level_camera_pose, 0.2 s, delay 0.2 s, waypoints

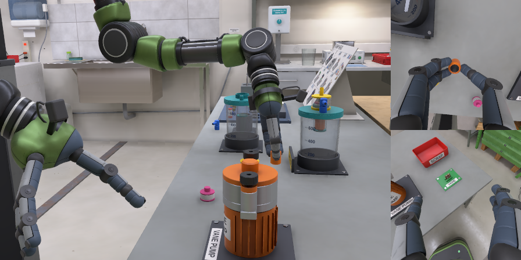R -139 223 457, 53 68 -51, -69 0 -72, 126, tips 0 -75 146, 12 74 147, -12 74 147. L 172 273 867, 15 99 -2, -9 0 -100, 14, tips 0 16 145, 12 -16 147, -12 -15 146. Base. Camera 351, -1 25 97, 100 2 0
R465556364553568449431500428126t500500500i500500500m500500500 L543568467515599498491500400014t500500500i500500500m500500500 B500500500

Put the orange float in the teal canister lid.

L539554492515599502512501401000t500492497i500508497m500506498
